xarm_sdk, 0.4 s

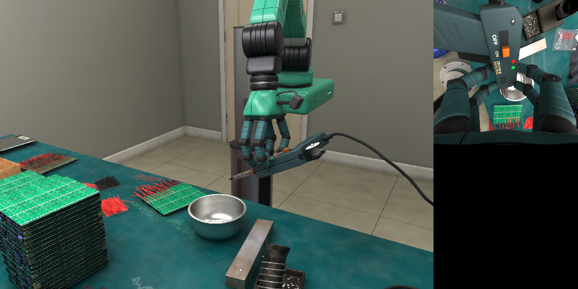R 239 -567 183, 13 -18 -98, -16 -97 15, 34, tips 18 -26 146, 18 24 146, -18 22 146, -18 -22 146. Camera 560 -1223 478, -53 78 -33, 83 56 -3
arm.set_servo_cartesian([238.6, -567.1, 183.0, 171.1, -9.0, -8.2])
arm.set_gripper_position(231)
arm.move_thumb(18.3, -26.3, 146.1)
arm.move_index(18.4, 23.9, 145.7)
arm.move_middle(-18.4, 21.9, 145.8)
arm.move_ring(-18.4, -22.1, 146.3)

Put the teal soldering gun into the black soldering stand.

arm.set_servo_cartesian([258.5, -614.6, 212.2, 165.1, -33.8, 0.9])
arm.set_gripper_position(131)
arm.move_thumb(18.4, -2.1, 137.2)
arm.move_index(18.4, -8.2, 130.7)
arm.move_middle(-18.4, -11.2, 130.7)
arm.move_ring(-18.4, 12.6, 128.9)
